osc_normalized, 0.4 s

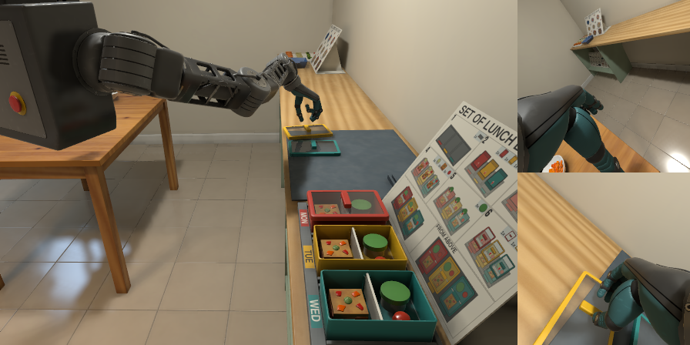R 758 -324 65, 1 0 -100, 61 -79 1, 24, tips 15 27 124, 24 67 125, 7 67 125, -10 40 66. L 380 382 237, 0 0 -100, -100 0 0, 96, tips 15 12 123, 21 -106 124, 4 -106 125, -13 -107 122. Base. Camera -469 -824 495, 77 45 -44, 49 -87 -3

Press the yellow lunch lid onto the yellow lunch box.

[0.004, -0.012, -0.142, 0.004, 0.012, 0.009, 0.47, 0.004, -0.009, 0.000, 0.000, 0.000, 0.000, 0.000, 0.007, 0.000, 0.000, 0.000, 0.000, 0.000, 0.000, 0.000, 0.000, 0.000, 0.000, -1.00, 0.000, 0.000, 0.000, 0.000, 0.000, 0.000, 0.000, 0.000, 0.000, 0.000, 0.000, 0.000, 0.000, 0.000, 0.000]
